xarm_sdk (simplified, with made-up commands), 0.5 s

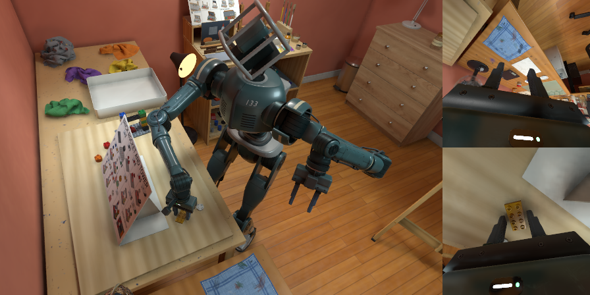R 484 45 27, 0 0 -100, 36 -93 0, 43. L 305 413 283, 46 11 -88, -25 97 0, 50. Base. Camera 899 509 1037, -57 -42 -71, -65 76 7
right.set_servo_cartesian([484.4, 45.1, 26.7, -179.9, 0.0, 20.9])
right.set_gripper_position(335)
left.set_servo_cartesian([304.6, 412.5, 283.1, -179.9, 28.0, -165.6])
left.set_gripper_position(386)
base.move(0.0, 0.0, 0.0)

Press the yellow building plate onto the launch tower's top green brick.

right.set_servo_cartesian([484.3, 45.3, 24.4, -179.8, -0.1, 20.9])
right.set_gripper_position(26)
base.move(0.0, 0.3, 0.0)
